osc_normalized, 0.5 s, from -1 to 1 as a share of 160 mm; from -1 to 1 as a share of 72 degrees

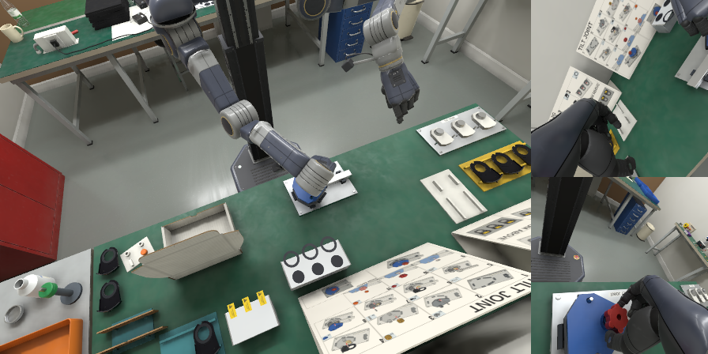R 519 30 77, 0 0 -100, -78 63 0, 23, tips 15 20 124, 15 73 126, 6 44 74, -10 40 66, -21 39 60. L 470 310 208, 7 34 -94, -98 20 0, 32, tips 15 -15 124, 15 -79 125, 6 -44 74, -10 -40 66, -21 -39 60. Base. Camera 869 -184 778, -51 9 -85, 34 93 -11

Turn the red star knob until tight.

[-0.006, 0.003, -0.002, -0.004, 0.001, -0.635, 0.94, 0.008, 0.103, -0.023, 0.014, -0.116, -0.031, 0.000, 0.000, -0.016, 0.001, -0.005, -0.014, -0.002, 0.000, -0.009, 0.000, 0.000, 0.000, 0.000, 0.000, 0.000, 0.35, 0.000, 0.000, 0.000, 0.000, 0.000, 0.000, 0.000, 0.000, 0.000, 0.000, 0.000, 0.000, 0.000, 0.000, 0.000, 0.000, 0.000, 0.000]
